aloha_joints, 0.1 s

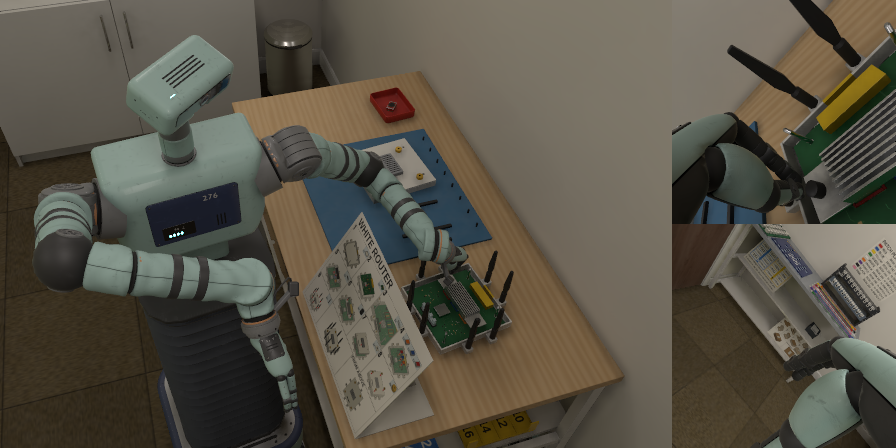R joints 124 32 -101 99 -120 77 -105, 476 41 349, 0 0 -100, 100 0 0, 81, tips 13 -10 103, 18 89 104, 3 90 105. L joints -21 47 17 109 60 -127 136, 204 596 67, -12 -3 -99, 18 -98 1, 0, tips 11 -34 104, 15 -43 105, 6 -37 56. Torso joints 322. Base. Camera 1029 -122 1405, -61 28 -74, 40 92 2
[-0.358, 0.817, 0.296, 1.897, 1.039, -2.224, 2.368, 0.00, 0.011, -0.034, 0.104, 0.015, -0.043, 0.105, 0.006, -0.037, 0.056, 2.158, 0.566, -1.766, 1.728, -2.098, 1.340, -1.834, 1.00, 0.013, -0.010, 0.103, 0.018, 0.089, 0.104, 0.003, 0.090, 0.105, 0.322, 0.000, 0.000, 0.000]

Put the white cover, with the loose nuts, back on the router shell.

[-0.357, 0.817, 0.304, 1.903, 1.050, -2.239, 2.371, 0.00, 0.013, -0.038, 0.103, 0.015, -0.039, 0.104, 0.006, -0.037, 0.057, 2.158, 0.565, -1.767, 1.727, -2.097, 1.340, -1.835, 1.00, 0.013, -0.010, 0.103, 0.018, 0.089, 0.104, 0.003, 0.090, 0.105, 0.322, 0.000, 0.000, 0.000]
